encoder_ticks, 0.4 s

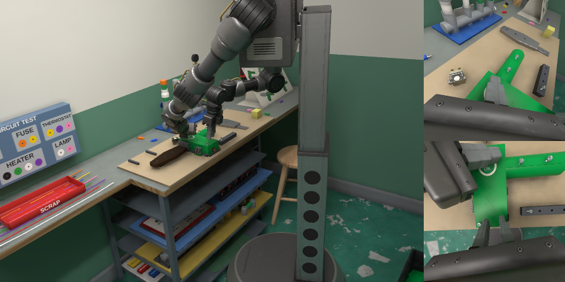R joints -1 14 -39 107 -23 -89 77, 349 -128 96, 22 -6 -97, -24 -97 0, 22. L joints 43 -10 -88 32 -26 16 28, 469 -184 79, 2 -80 -60, -100 -2 0, 0. Torso joints 945. Base. Camera -133 1411 797, 27 -87 -41, -96 -26 -8
2041,2212,1606,3260,1787,1033,2928,22,2536,1932,1046,2412,1755,2234,2365,0,945,0,0,2048

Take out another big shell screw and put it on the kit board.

2096,2179,1544,3172,1808,1055,2958,22,2536,1917,1035,2377,1752,2242,2365,0,944,0,0,2048
